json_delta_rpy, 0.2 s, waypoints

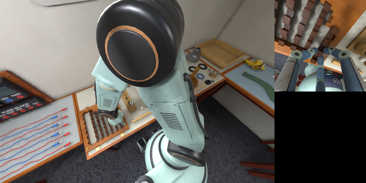R 245 198 54, -1 -6 -100, -2 -100 6, 17, tips 0 -16 147, 14 9 146, -14 9 147. Base. Camera 34 176 693, 48 -27 -83, -48 -88 0

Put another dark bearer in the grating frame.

{"arm": {"position": {"x": -1.3, "y": -0.3, "z": -2.0}, "grip": 0.01, "thumb": {"thumb_x": 0.0, "thumb_y": 6.7, "thumb_z": -2.7}, "index": {"index_x": -3.8, "index_y": -4.2, "index_z": -2.8}, "middle": {"middle_x": 4.1, "middle_y": -5.6, "middle_z": -2.9}}, "base": {"forward": -0.1, "left": -0.2, "turn_left": 0.0}}
